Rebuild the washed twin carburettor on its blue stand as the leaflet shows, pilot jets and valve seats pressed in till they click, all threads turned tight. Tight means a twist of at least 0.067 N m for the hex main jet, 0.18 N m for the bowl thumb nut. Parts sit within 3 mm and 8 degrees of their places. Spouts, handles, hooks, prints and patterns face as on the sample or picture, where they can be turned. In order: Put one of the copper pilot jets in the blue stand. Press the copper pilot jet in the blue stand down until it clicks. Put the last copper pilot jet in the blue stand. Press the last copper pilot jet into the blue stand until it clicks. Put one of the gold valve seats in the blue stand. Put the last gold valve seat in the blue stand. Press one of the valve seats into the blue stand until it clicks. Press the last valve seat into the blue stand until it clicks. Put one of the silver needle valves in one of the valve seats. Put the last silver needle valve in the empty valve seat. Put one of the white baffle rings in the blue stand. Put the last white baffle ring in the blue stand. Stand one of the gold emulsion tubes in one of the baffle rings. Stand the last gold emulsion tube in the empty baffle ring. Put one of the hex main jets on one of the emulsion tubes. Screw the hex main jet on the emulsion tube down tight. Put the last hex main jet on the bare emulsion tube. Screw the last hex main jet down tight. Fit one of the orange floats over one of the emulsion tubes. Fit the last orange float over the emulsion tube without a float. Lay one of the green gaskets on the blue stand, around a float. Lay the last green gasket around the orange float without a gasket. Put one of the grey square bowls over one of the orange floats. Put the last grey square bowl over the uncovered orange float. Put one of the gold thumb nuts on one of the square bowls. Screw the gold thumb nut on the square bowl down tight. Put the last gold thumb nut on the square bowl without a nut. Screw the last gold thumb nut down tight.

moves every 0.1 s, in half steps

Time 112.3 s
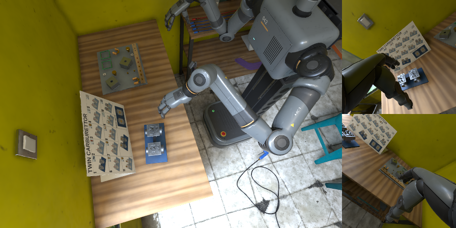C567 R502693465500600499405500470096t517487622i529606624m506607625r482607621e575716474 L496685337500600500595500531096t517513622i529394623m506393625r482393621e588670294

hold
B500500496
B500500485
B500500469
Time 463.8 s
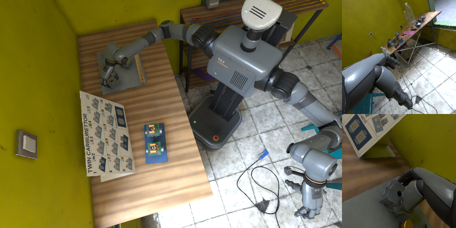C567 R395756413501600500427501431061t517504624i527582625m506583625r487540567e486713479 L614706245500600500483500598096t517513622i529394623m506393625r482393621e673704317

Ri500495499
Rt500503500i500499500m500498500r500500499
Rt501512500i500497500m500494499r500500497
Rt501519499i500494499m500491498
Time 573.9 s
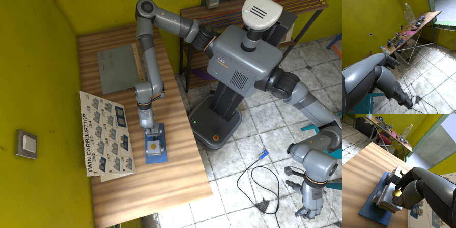C567 R468730329501600500500500400020t517527624i525564624m506564625r487541558e464650438 L615706245499600500483500598096t517513622i529394623m506393625r482393621e673704318

R499496499500568500500t500511497i500495499m500494498r500501499
R499496499500580500500
R499496499500588500500
R499500499501598501500e498492439
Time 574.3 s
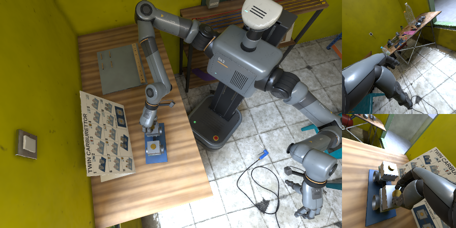C567 R468730328501600500445501417021t517527624i525564624m506564625r487542557e463651434 L614706245500600500483500598096t517513622i529394623m506393625r482393621e673704318

R499502499501604501500
R497502500501608501500e510484403
R499502501501608501500
R497500503500610500500e521494403
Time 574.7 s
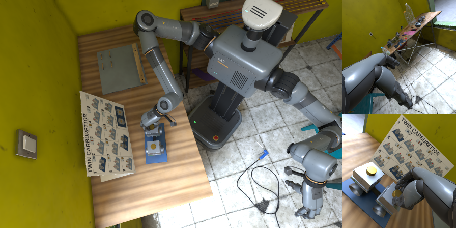C567 R468730328499600500402499481021t516526624i525563624m506564625r487542557e465649415 L614706245500600500483500598096t517513622i529394623m506393625r482393621e673704318

R497500503501608499500
R499500501501596499500
R500500503501576499500e520508443
R500500503501542499500
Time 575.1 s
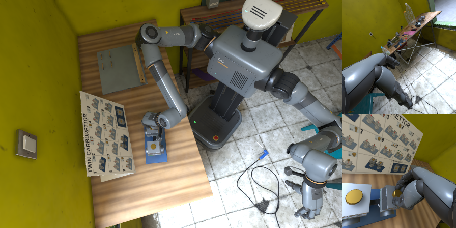C567 R467730328499600501413499549021t516526624i525563624m506564625r487542557e469650399 L614707245500600500483500598096t517513622i529394623m506393625r482393621e673704318

hold
hold
hold
Rt502512497i500497499r500501499
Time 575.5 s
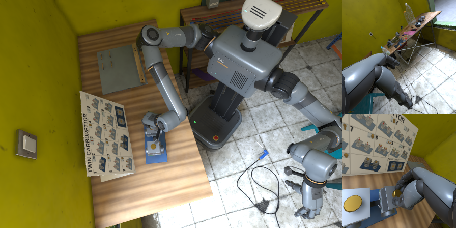C567 R467730328500600501416499554021t516526624i525563624m506563625r487542557e470650398 L614706245500600500483500598096t517513622i529394623m506393625r482393621e673704318

R501498501500496500500t501506499i500499500m500497499
R503496500500488500500t500499500i500501500m500501500r500499500
R503496500500460500500r500499501
R500496500500428500500t499498500i500501500m500501500
